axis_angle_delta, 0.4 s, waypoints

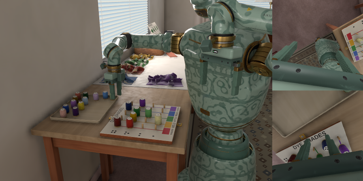R 494 -269 96, 0 0 -100, -88 -48 0, 42. L 405 271 276, 0 0 -100, 0 -100 0, 110. Base. Camera 968 746 524, -47 -81 -35, -86 51 -3

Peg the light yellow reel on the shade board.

right position: 12.2 -10.7 -0.1; rotation: -0.52 -0.85 -0.03 0.3
left position: 0.0 0.0 0.0
